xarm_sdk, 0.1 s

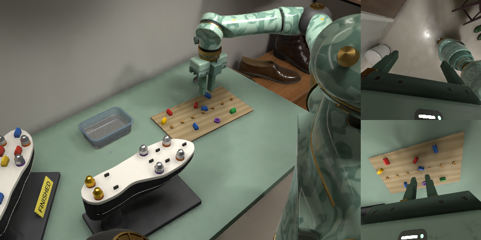R 400 -479 97, 0 1 -100, -65 -76 -1, 22. L 202 579 301, 0 0 -100, 0 -100 0, 110. Base. Camera 273 466 787, 16 -74 -66, -97 -23 2
right.set_servo_cartesian([400.3, -478.7, 97.2, -179.4, 0.6, -40.9])
right.set_gripper_position(173)
left.set_servo_cartesian([201.7, 579.4, 300.7, 180.0, 0.0, 0.0])
left.set_gripper_position(850)
base.move(0.0, 0.0, 0.0)

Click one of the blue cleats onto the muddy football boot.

right.set_servo_cartesian([402.0, -528.5, 73.3, -179.6, 0.1, -33.5])
left.set_servo_cartesian([202.0, 579.6, 300.5, 180.0, 0.0, 0.0])
base.move(-0.1, -0.1, 0.0)
